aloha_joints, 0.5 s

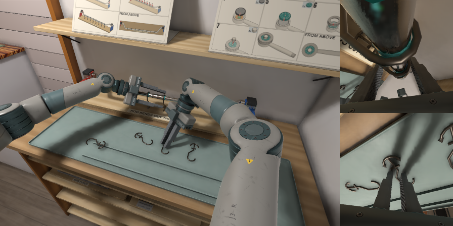R joints 95 15 -107 54 -50 86 75, 692 -61 20, -34 30 -89, -65 -76 0, 16. L joints 78 25 -74 59 -55 41 -106, 871 16 111, 38 -84 -38, 71 0 71, 60. Torso joints 612. Base. Camera 196 -205 599, 75 20 -63, 28 -96 3
[1.362, 0.429, -1.299, 1.034, -0.959, 0.712, -1.843, 0.47, 1.661, 0.254, -1.874, 0.945, -0.872, 1.502, 1.311, 0.13, 0.612, 0.000, 0.000, 0.000]

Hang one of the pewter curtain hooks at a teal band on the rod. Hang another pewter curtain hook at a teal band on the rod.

[1.385, 0.492, -1.323, 1.128, -0.983, 0.702, -1.793, 0.47, 1.706, 0.289, -1.875, 0.988, -0.885, 1.509, 1.323, 0.13, 0.612, 0.000, 0.000, 0.000]
